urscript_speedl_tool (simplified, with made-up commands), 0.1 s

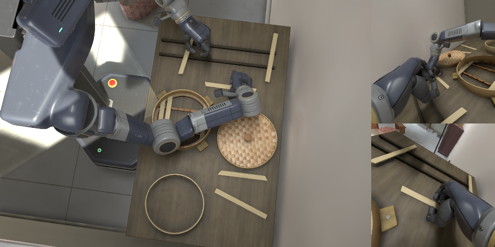R 157 1463 468, -20 98 3, 15 0 99, 12, tips 18 28 106, 17 66 108, 6 43 74, -10 40 66, -22 39 59. L 33 1326 545, 13 86 -49, -81 37 44, 8, tips 18 -30 106, 18 -64 108, 6 -43 74, -10 -40 66, -21 -39 60. Base. Camera 1463, -1 98 22, 100 1 0

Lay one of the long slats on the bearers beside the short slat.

right: speedl(in_tool([0.001, -0.001, 0.007, 0.00, 0.00, 0.00]), a=5)
right: rq_move(224)
right: set_thumb([0.000, 0.000, 0.000])
right: set_index([0.000, 0.000, 0.000])
right: set_middle([0.000, 0.000, 0.000])
right: set_ring([0.000, 0.000, 0.000])
right: set_little([0.000, 0.000, 0.000])
left: speedl(in_tool([0.000, 0.000, 0.000, 0.00, 0.00, 0.00]), a=5)
left: rq_move(234)
left: set_thumb([0.000, 0.000, 0.000])
left: set_index([0.000, 0.000, 0.000])
left: set_middle([0.000, 0.000, 0.000])
left: set_ring([0.000, 0.000, 0.000])
left: set_little([0.000, 0.000, 0.000])
set_base([0.000, 0.000, 0.00])
